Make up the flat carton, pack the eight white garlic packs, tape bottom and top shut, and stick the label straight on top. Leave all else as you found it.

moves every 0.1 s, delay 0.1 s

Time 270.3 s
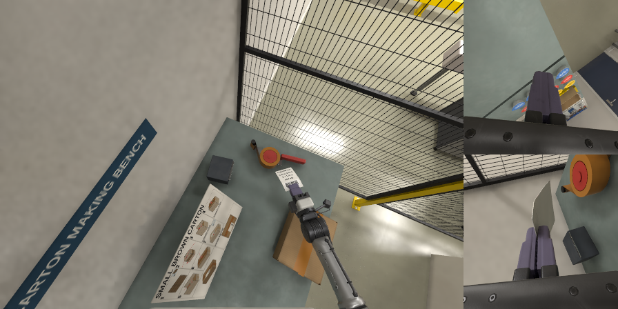C569 R560694294477528593512596474000e587649174 L526679134504586449537451421000e448656186 E500569

B496502412
B495501413
B495501414
B496501416
B496501419
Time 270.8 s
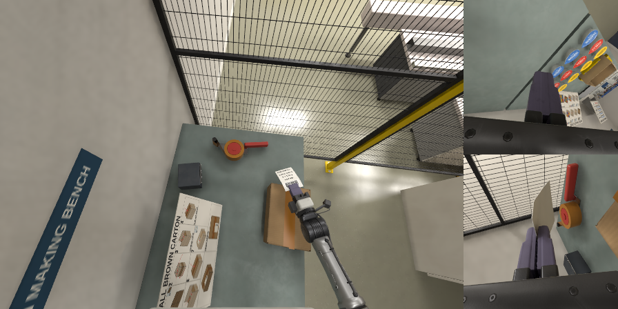C569 R561694294477528593512596474000e588649177 L526679134504586449537451421000e449656185 E500569

B496500422
B496500427
B497500430
B497499436
B497499441
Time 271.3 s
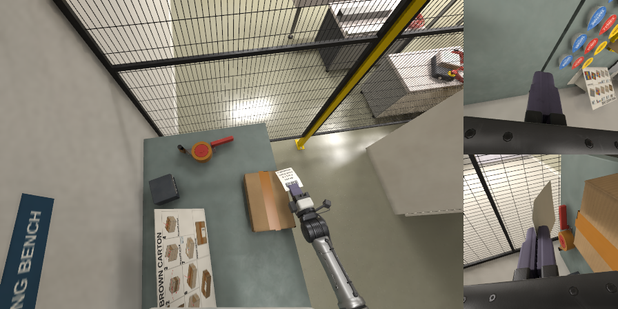C569 R561694294477528593512596474000e588649177 L526679134504586449537451421000e449656185 E500569

B498500447
B498500454
B499499461
B499499468
B499500475
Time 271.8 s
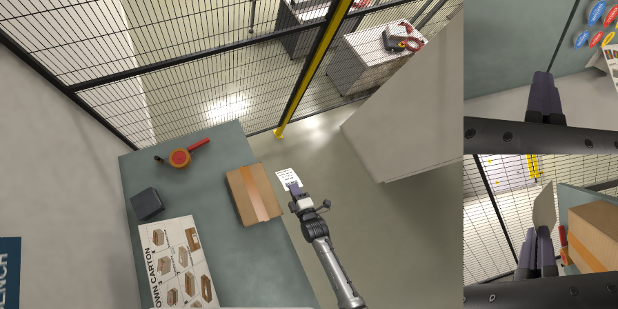C569 R560694294477528593512596474000e588649177 L526679134504586449537451421000e449656185 E500569

B499500483
B499500491
hold
hold
hold
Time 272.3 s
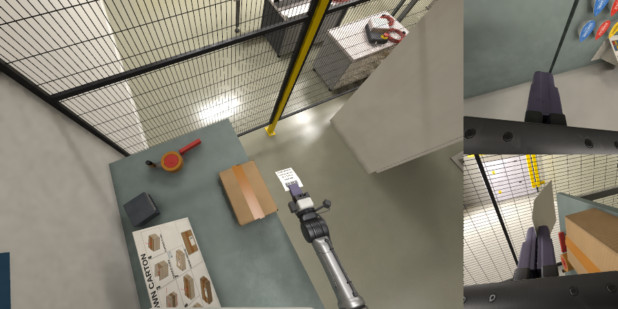C569 R560694294477528593512596474000e587649177 L526679134504586449537451421000e449656185 E500569

hold
hold
L499502510501500498500
L499505522503501496500
L498510541505502493500
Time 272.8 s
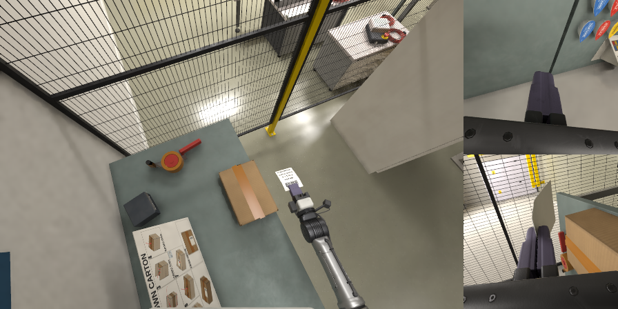C569 R561694294477528593512596474000e587649177 L526680137506586449536451421000e448657188 E500569

L497512554507503490500
L496514563508503488500
L496514563508503488500e479503549
L497514564508503488500e479500550
L497514564508503489500e478497547
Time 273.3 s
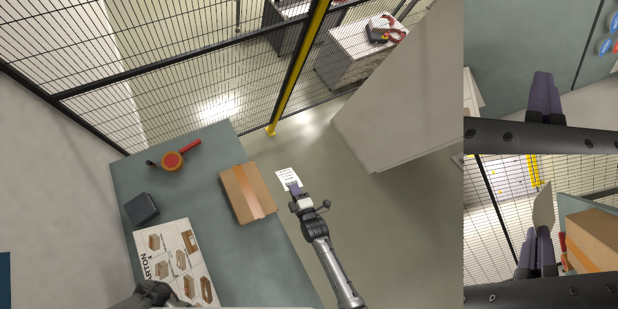C569 R560694294477528593512596474000e587649177 L525686162518589459524455414000e440659206 E500569

L495514565509503490500e477495543
L493513564509502491500e476492541
L492512564509501493500
R499500500 L491512564509501494500
R492503498499499500500 L489511564510501496500
